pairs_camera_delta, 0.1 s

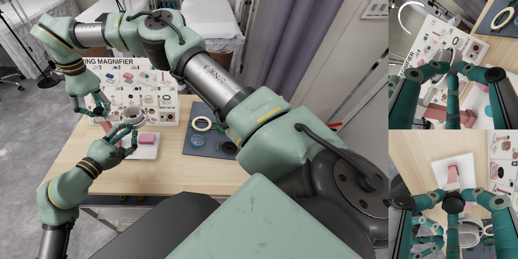R -327 -65 593, 0 66 75, 69 -55 48, 28, tips 0 -21 146, 19 11 146, -20 11 147. L -210 5 570, 39 -60 70, 81 59 5, 12, tips 0 14 147, 12 -7 146, -12 -7 146. Base. Head -40 49. Camera 1419, 0 -66 -75

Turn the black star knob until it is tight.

R: position x=+0 y=-2 z=+1 rotation rx=+0.4 ry=+23.3 rz=+26.8 grip=-15 thumb thumb_x=+0 thumb_y=+25 thumb_z=-14 index index_x=-31 index_y=-18 index_z=-23 middle middle_x=+34 middle_y=-19 middle_z=-24 | L: position x=+0 y=+0 z=+0 grip=+1 thumb thumb_x=+0 thumb_y=+0 thumb_z=+0 index index_x=+0 index_y=+0 index_z=+0 middle middle_x=+0 middle_y=+0 middle_z=+0 | base forward=+0 left=+0 turn_left=+0.0
